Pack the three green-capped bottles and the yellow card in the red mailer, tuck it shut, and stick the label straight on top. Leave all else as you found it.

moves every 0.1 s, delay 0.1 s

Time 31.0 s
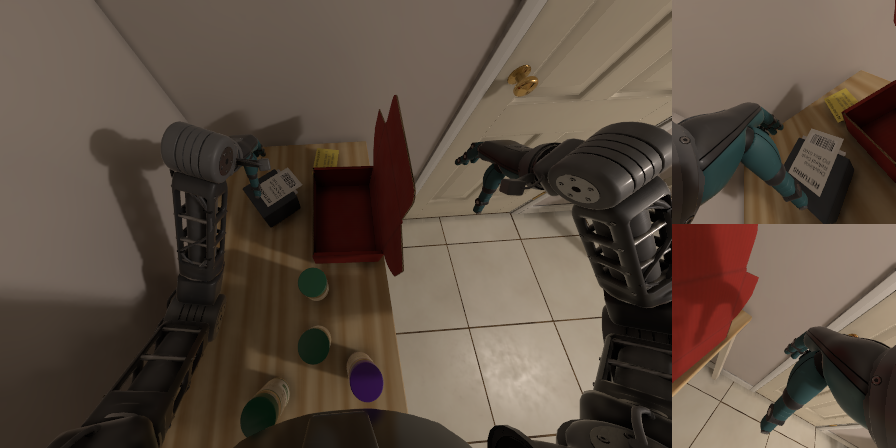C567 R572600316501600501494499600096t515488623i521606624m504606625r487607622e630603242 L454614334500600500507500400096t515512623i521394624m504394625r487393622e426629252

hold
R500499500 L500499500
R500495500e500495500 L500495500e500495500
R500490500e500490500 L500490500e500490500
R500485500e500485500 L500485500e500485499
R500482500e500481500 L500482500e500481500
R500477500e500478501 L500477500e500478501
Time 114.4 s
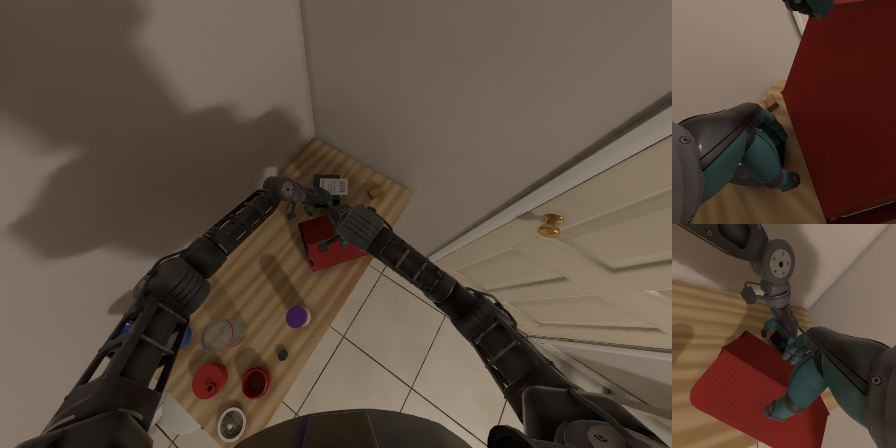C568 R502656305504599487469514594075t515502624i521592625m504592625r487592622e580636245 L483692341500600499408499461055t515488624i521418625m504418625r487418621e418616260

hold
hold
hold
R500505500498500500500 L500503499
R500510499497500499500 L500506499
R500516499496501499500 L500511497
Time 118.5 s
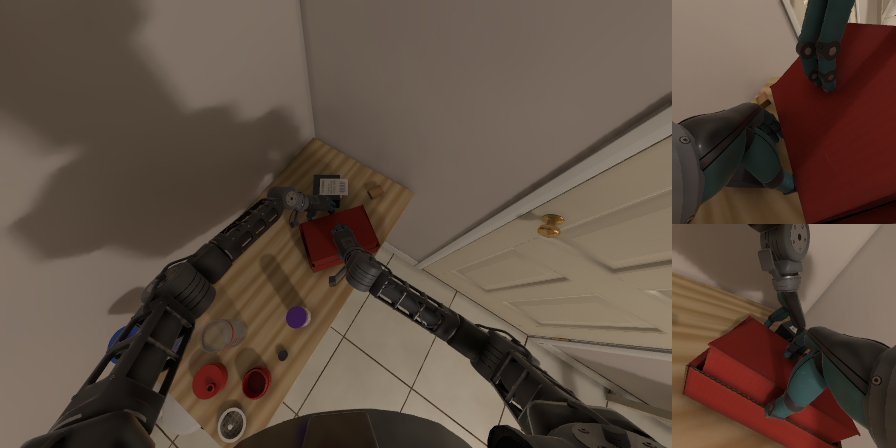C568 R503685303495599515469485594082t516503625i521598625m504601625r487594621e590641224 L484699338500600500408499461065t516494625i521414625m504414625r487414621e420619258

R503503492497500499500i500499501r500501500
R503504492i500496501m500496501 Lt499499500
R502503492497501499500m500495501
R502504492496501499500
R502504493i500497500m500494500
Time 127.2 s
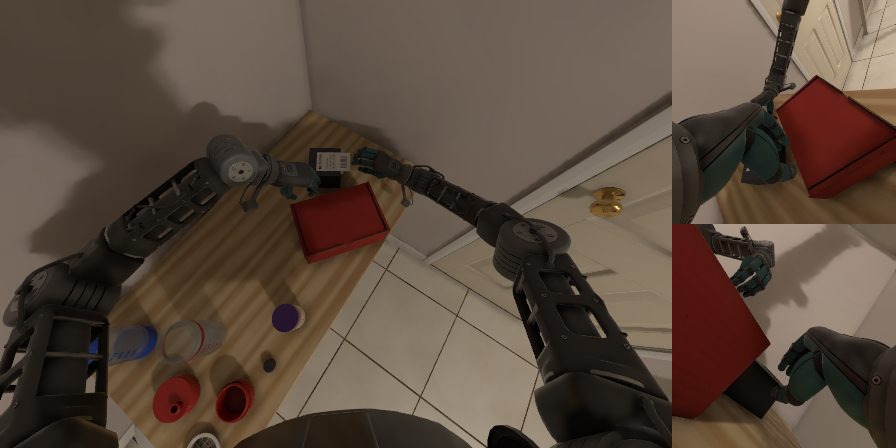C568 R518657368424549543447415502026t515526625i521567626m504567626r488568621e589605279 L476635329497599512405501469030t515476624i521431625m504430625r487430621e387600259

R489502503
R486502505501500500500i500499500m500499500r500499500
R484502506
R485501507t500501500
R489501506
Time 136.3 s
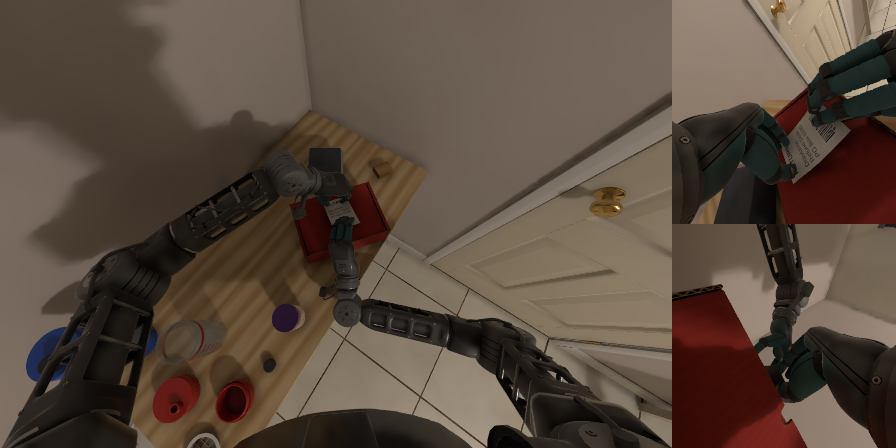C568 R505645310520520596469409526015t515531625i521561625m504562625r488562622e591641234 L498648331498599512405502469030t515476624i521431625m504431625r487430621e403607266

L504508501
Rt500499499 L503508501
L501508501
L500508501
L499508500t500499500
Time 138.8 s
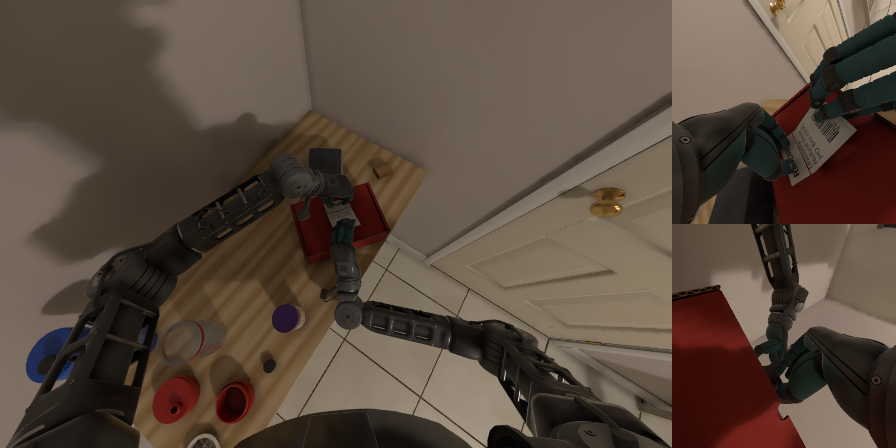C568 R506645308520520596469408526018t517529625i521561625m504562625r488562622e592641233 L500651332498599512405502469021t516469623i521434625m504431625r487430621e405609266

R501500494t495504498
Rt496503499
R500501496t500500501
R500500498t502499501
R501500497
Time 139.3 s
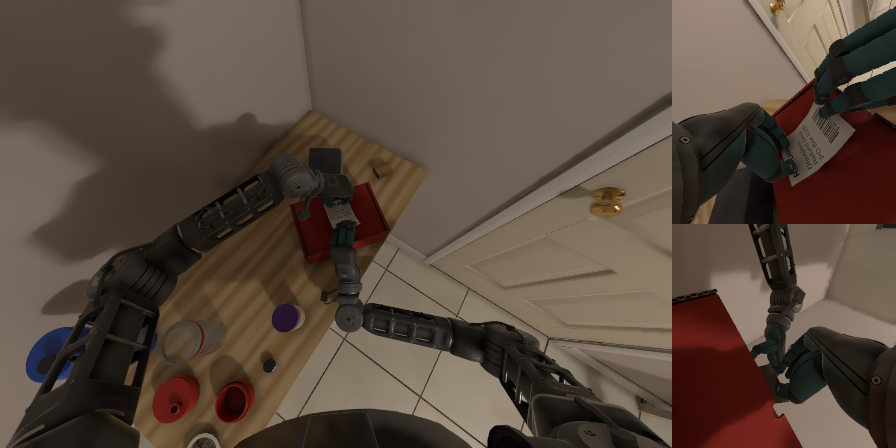C568 R506645307520520596469409526015t514532624i521561625m504562625r488562622e592641232 L499651332498599512405502469022t515470623i520434624m504431625r487430621e405609266

hold
R500500498
hold
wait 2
R501500497
R502500494
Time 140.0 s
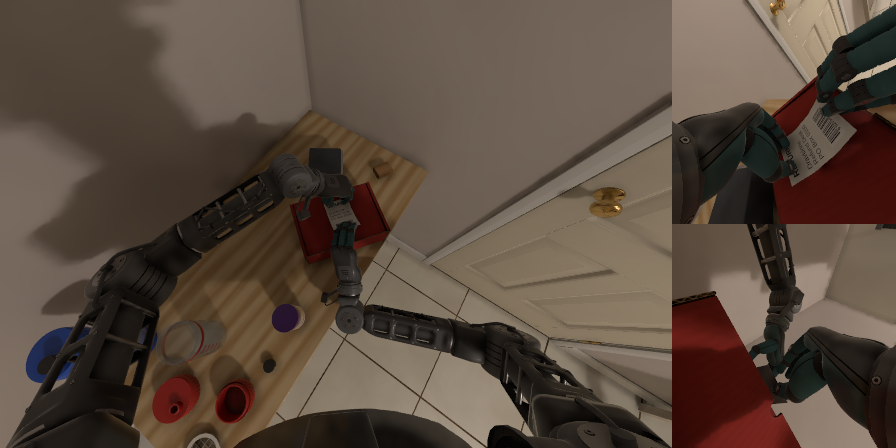C568 R506644306520520596469409526015t515532624i521561625m504562625r488562622e592641232 L499651332498599512405502469022t515470623i520434624m504431625r487430621e405609266

R504499491
R506497489t500499500i500502500m500501500r500502500
R512494488501500501500e513495497
R517491488t500497500i500504500m500503500r500503500e518492497
R524487492t500497500m500503500e524488497
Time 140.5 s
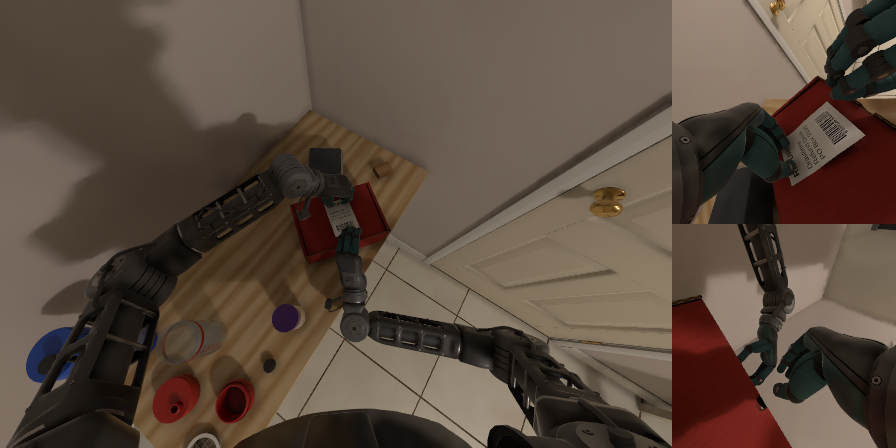C568 R511642301519520596470408525018t515531624i521564625m504563625r488564622e598639230 L500651332498599512405502469023t515470623i520434624m504431625r487430621e405609266

R529484496501500501500t500495500i500504500m500505500r500504500e528485496
R533482499e531482497
R535481500t500495500i500505500m500505500r500505500e532479497
R535481500e533476497
R536481501t500495500i500505500m500505500r500505500e532473497
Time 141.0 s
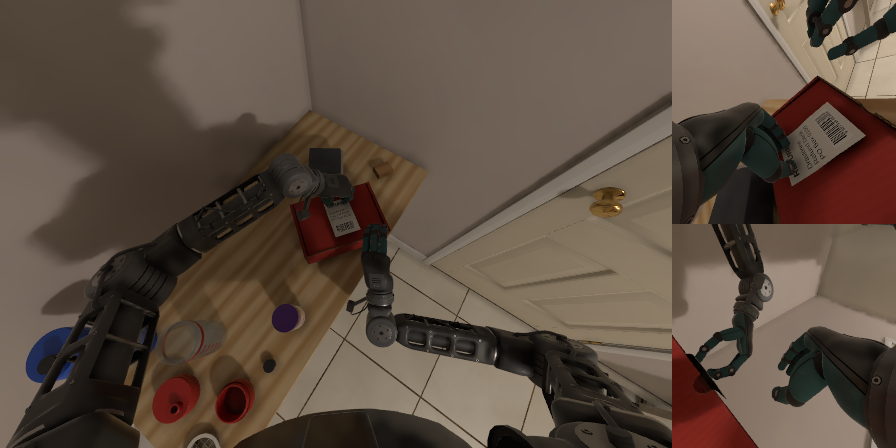C568 R527633300519519596470408524031t515524624i521570625m504570625r488570622e613629228 L499651332498599512405502469023t515470623i520434624m504431625r487430621e405609266

R535481501
R534482501t500496500i500504500m500504500r500504500
R530484501499501499500
R525487501t500497500m500502500r500502500
R518490500500500499500
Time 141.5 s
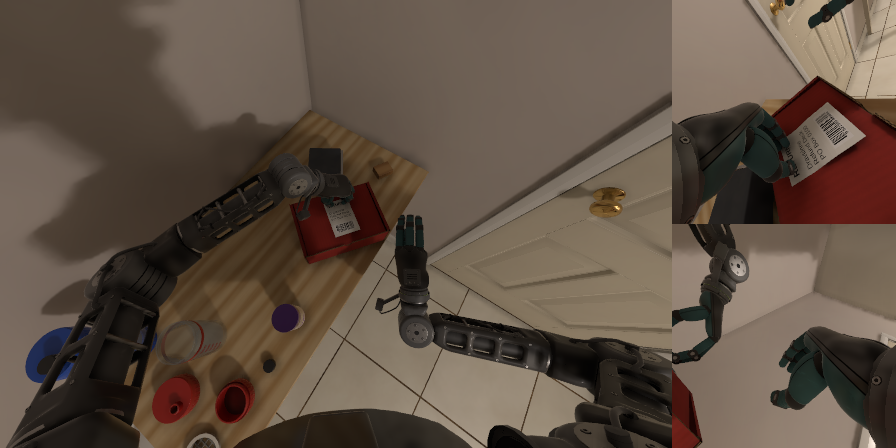C568 R543624300519520596470408525041t514519624i521575625m504575625r488575622e627615226 L499651332498599512405502469023t515470623i520434624m504431625r487430621e405609266

R513494500500500499500
hold
hold
hold
R500500499
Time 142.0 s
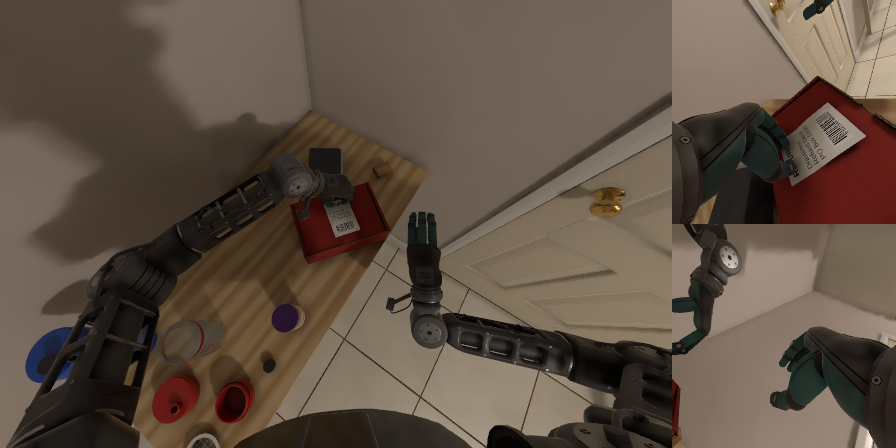C568 R546623300520520596469408525042t514518624i521575625m504575625r488575622e630611225 L499651332498599512405502469023t515470623i520434624m504431625r487430621e405609266

hold
L498506497
L499506494
L501505489
L503506484
L505506479
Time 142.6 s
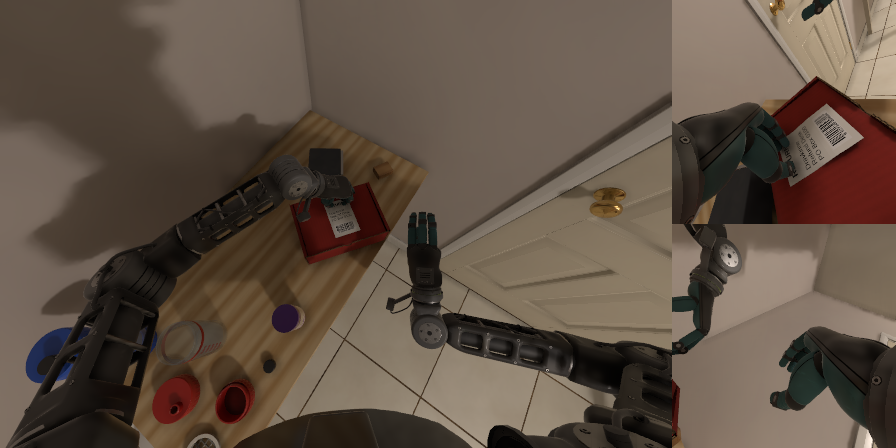C568 R546623300520520596469408525042t514518624i521575625m504575625r488575622e630611225 L500651329498599512405502469026t513473623i520432625m504431625r487430621e404609265

L506507477
L506507476
L506507476
L506507475499500500500
L506507476
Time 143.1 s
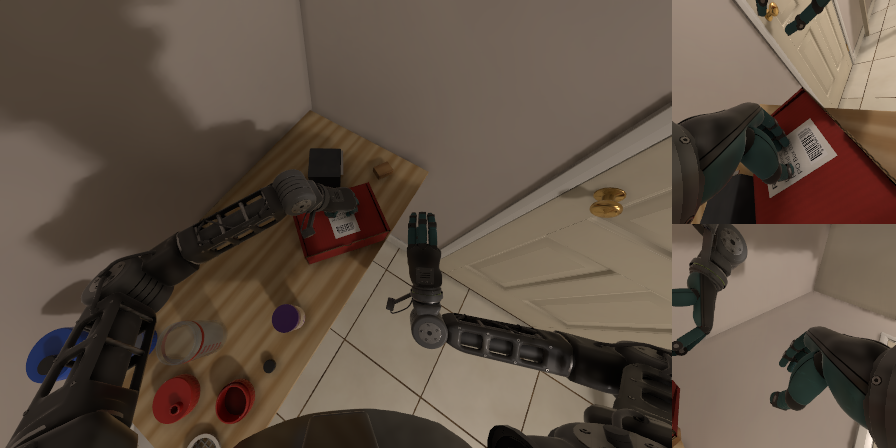C568 R546623300520520596469408525042t514518624i521575625m504575625r488575622e630611225 L503652320498599512405502469027t511474623i520432625m504431625r487430621e403611262

L506507478
L505507481499500501500
L503506488498500502500
L500506497498500503500
L497505507498500503500
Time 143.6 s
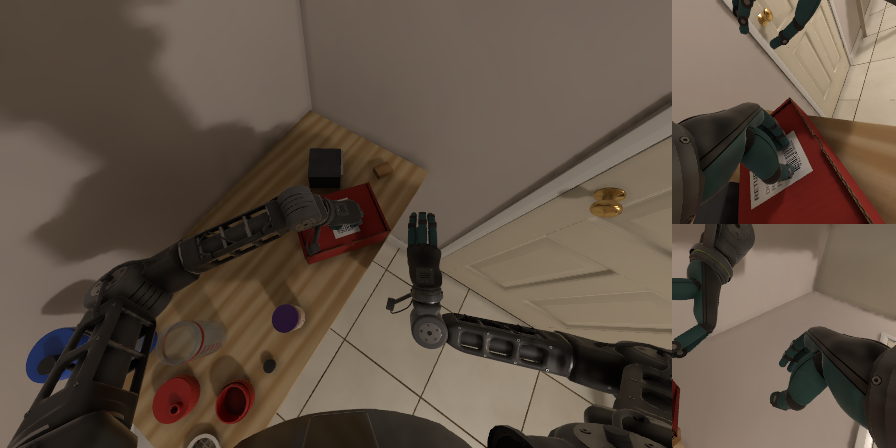C568 R546623300520520596469408525042t514518624i521575625m504575625r488575622e630611225 L505652313497599512405501469028t513475624i520432625m504431625r487430621e403612262

L494504514t502499500
L491504520i500499501
L491503522
L491502522
L491502522t500501501i500496501m500499500
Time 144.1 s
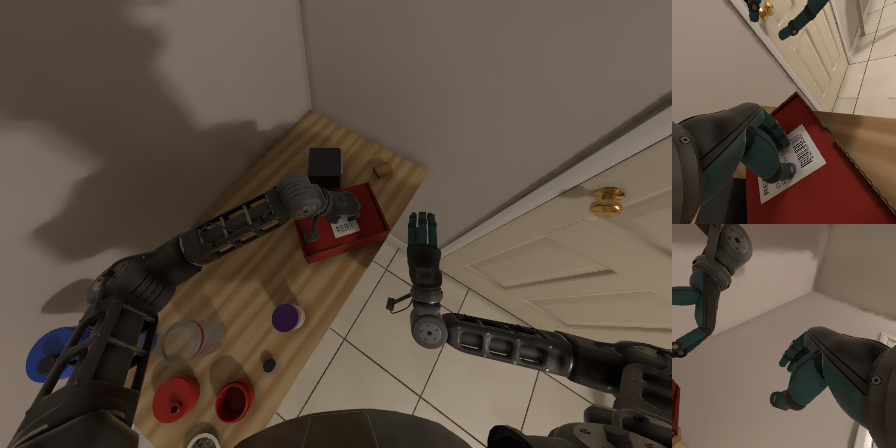C568 R546623300520520596469408525042t514518624i521575625m504575625r488575622e630611225 L503651320496599510405499470026t515474624i521434625m504431625r487430621e404610264

L491502522
L501500496500500500500i500495501
hold
hold
Li499500500
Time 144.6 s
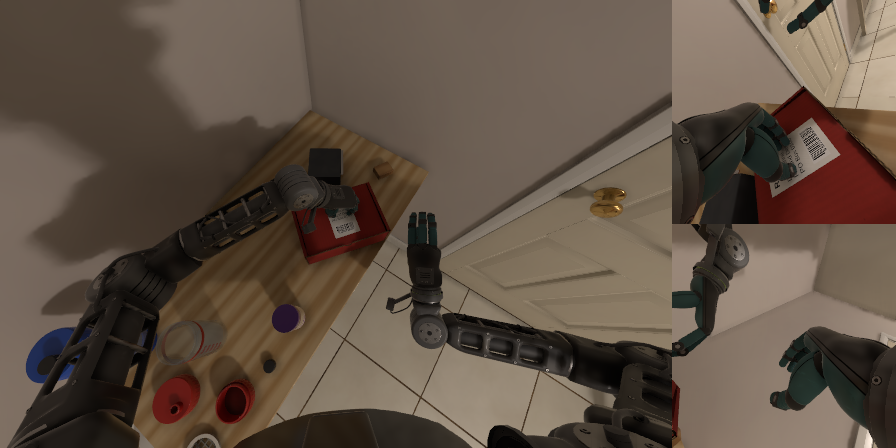C568 R546623300520520596469408525042t514518624i521575625m504575625r488575622e630611225 L502651322496599510405499470030t515475625i521430626m504431625r487430621e405610264

Li500501500
L500501500
L500502499
L500504499
L500504497500500499500
L500505495
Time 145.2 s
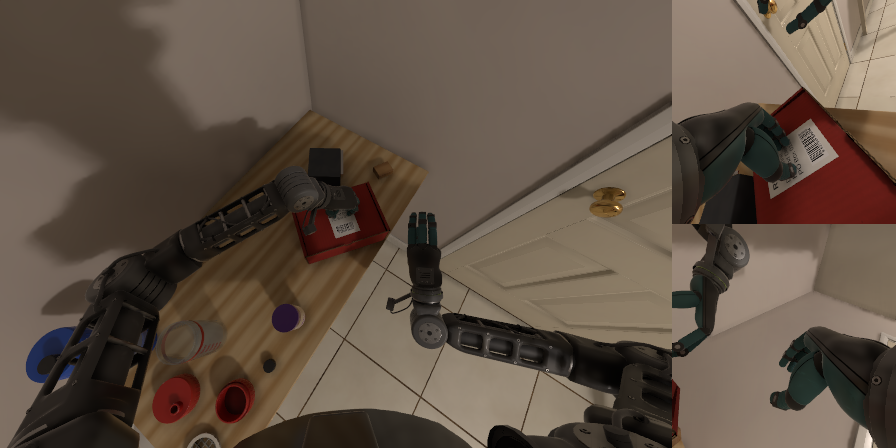C568 R546623300520520596469408525042t514518624i521575625m504575625r488575622e630611225 L503651322497599511405500469030t514475625i521431625m504431625r487430621e404611264

L501505492
L502505489500500500500t502501500
L503506485i501500500
L504506483t503501500
L504506483t504501500
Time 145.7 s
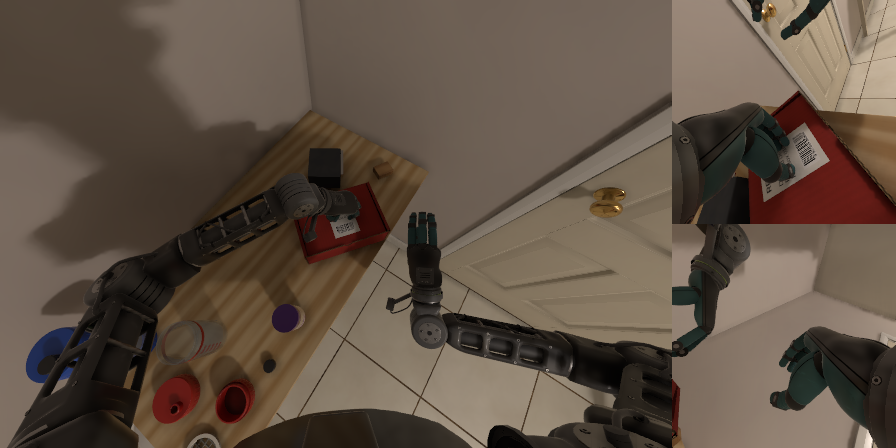C568 R546623300520520596469408525042t514518624i521575625m504575625r488575622e630611225 L504652318497599511405501469029t513475624i521431625m504431625r487430621e403612262

L504506483
L504506483t505501500
L503506484
L502506487i500498500
L501506490t503501500
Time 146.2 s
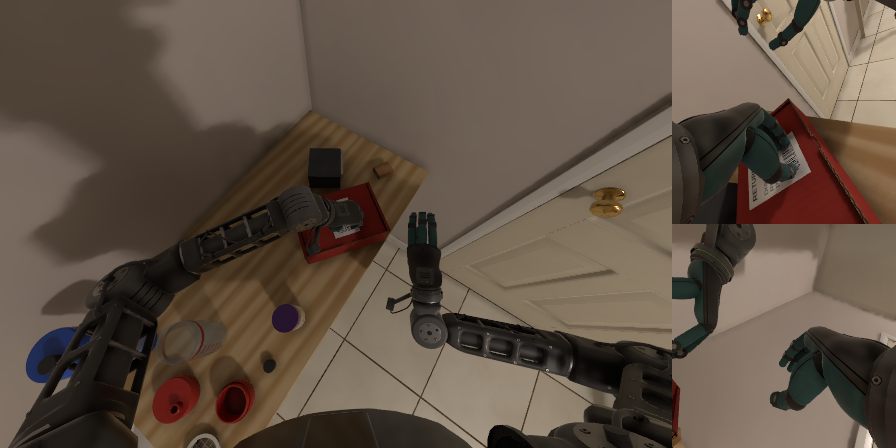C568 R546623300520520596469408525042t514518624i521575625m504575625r488575622e630611225 L506652311497599512405501469029t515475624i521432625m504431625r487430621e402613261

L501505493
Lt503502501i500498501
hold
L500505497
Li501498501
hold
L500500499500500500500
hold
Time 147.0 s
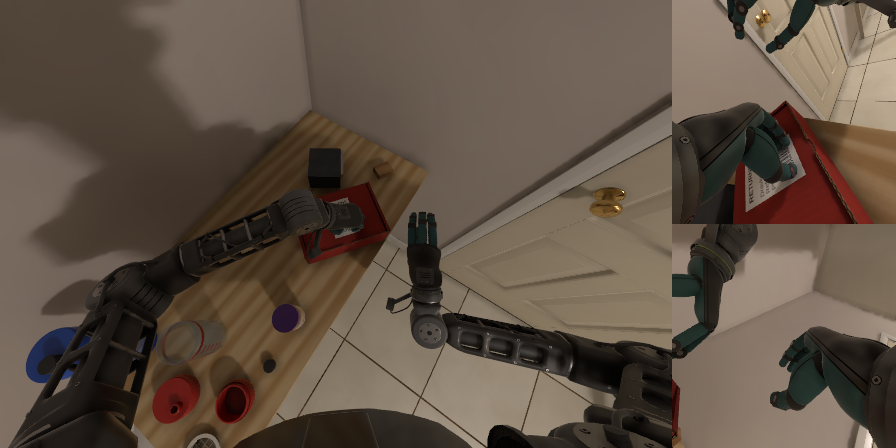C568 R546623300520520596469408525042t514518624i521575625m504575625r488575622e630611225 L506652310497599511405501469031t517476625i521431626m504431625r487430621e402614261

L500499498t500501500i500498500
L498494499t498500500
L496486500m500499500r500499500
L492479502499499500500t498501500i500499500m500498500r500498500
L488475503499498500500t499500500i500500499r500499500
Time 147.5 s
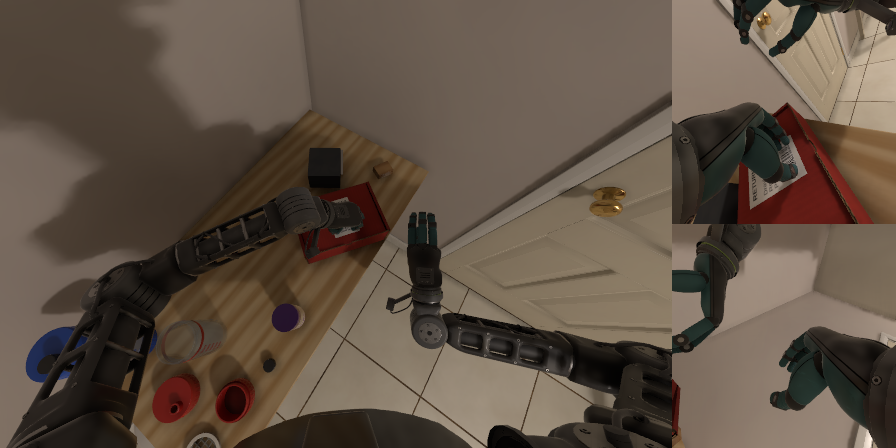C568 R546623300520520596469408525042t514518624i521575625m504575625r488575622e630611225 L504647310497599511405501469033t516477625i521429626m504430625r487429621e401612261

L483473505500497500500t499503500i500497500m500496500r500496500
L478474505500496500500t500501500i500499500m500499500r500499500
L475474506500496501500t500505500i500495500m500495500r500495500
L474474507500496501500t500501500i499500500m500499500r500499500
L474475507500496500500t500507500i500494500m500494500r500494500
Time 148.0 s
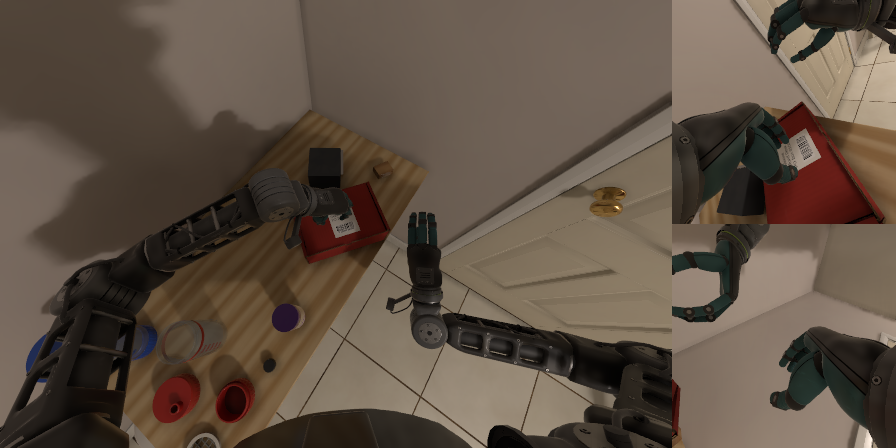C568 R546623300520520596469408525042t514518624i521575625m504575625r488575622e630611225 L493634313496599511407500463040t515481625i521425625m504425625r487425621e394605261

L475475507500496500500t500501500i500499500m500499500r500499500
L474475506500496500500t500507500i500493500m500494500r500494500
L474475507500496500500t500501500i500499500m500499500r500499500
L476477506500496500500t500507500i500494500m500494500r500494500
L480480505500496501500t500501500i500500499m500499500r500499500
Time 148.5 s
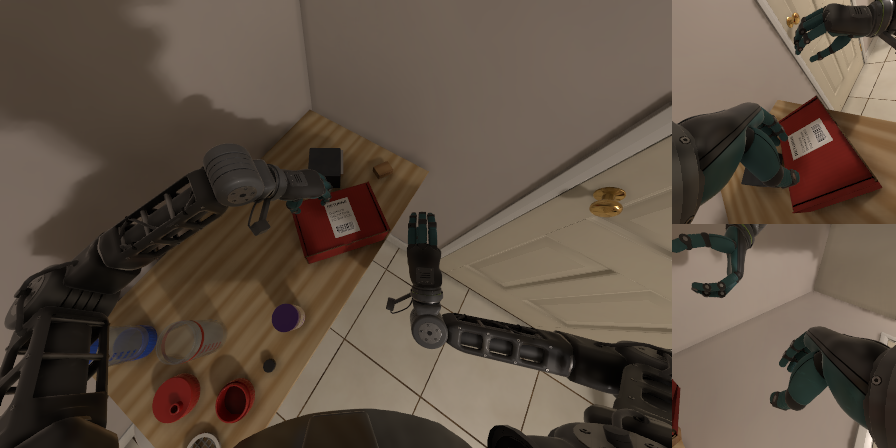C568 R546623300520520596469408525042t514518624i521575625m504575625r488575622e630611225 L480621316496599511410501456051t515486625i521420626m504420625r487420622e386599258

L485485504t500505500i500495500m500495500r500495500
L489489503500498500500i500497500m500497500
L493494502
hold
hold
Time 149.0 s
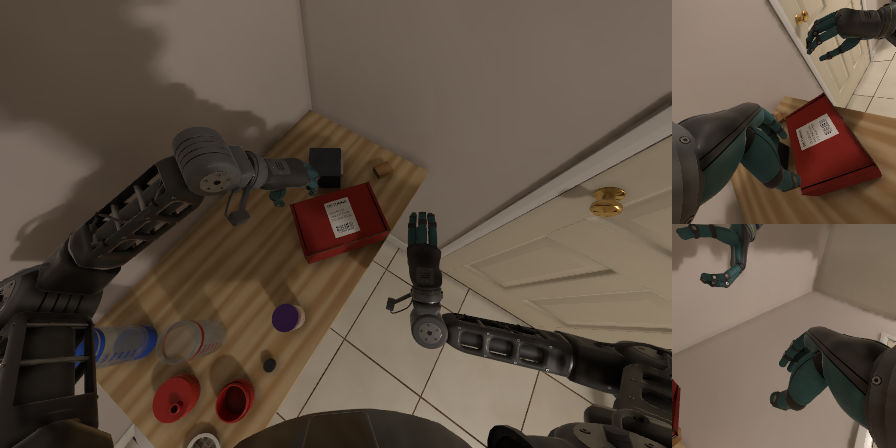C568 R546623300520520596469408525042t514518624i521575625m504575625r488575622e630611225 L475616317495599510411501454060t515491625i521416625m504416625r487415622e384597257

hold
hold
hold
hold
hold
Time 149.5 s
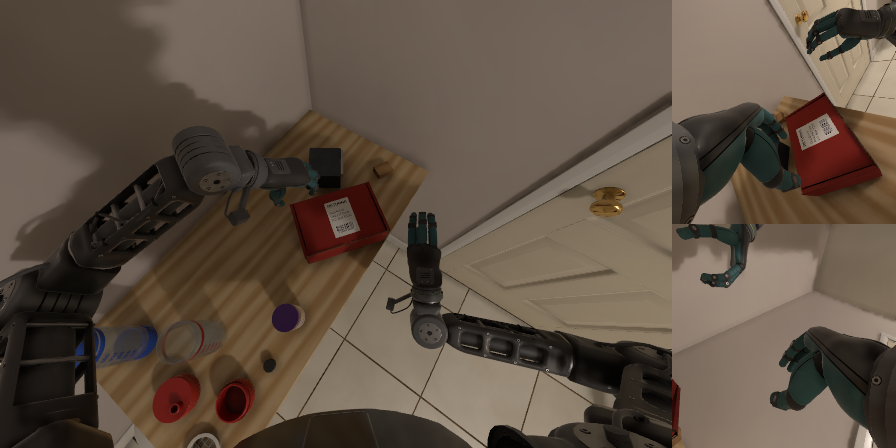C568 R546623300520520596469408525042t514518624i521575625m504575625r488575622e630611225 L475616317495599510411501454060t515491625i521416625m504416625r487415622e384597257

hold
hold
hold
hold
hold
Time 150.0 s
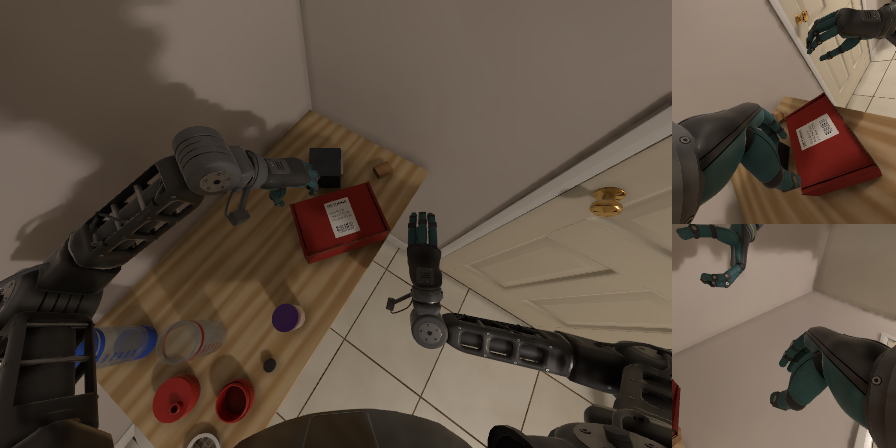C568 R546623300520520596469408525042t514518624i521575625m504575625r488575622e630611225 L475616317495599510411501454060t515491625i521416625m504416625r487415622e384597257

done
